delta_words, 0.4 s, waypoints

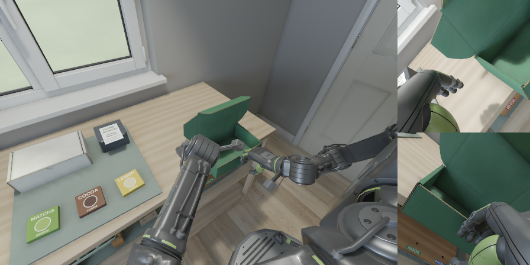R 206 586 439, -18 95 27, -52 -33 79, 32, tips 15 24 124, 21 70 125, 4 70 125, -13 70 122, -27 72 109. L -2 501 375, 0 100 2, 29 2 -96, 96, tips 15 12 123, 21 -106 124, 4 -106 125, -13 -107 121, -28 -104 102. Base. Camera 1425, 1 68 73, 100 -2 0

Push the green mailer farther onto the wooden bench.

R left 24 down 24 away 29 tipleft 1t500500500m500500500r500501500l499499500 L left 56 up 9 near 42 ccw 15t500500501i500500500m500500500r500500500l500500500 B500500500
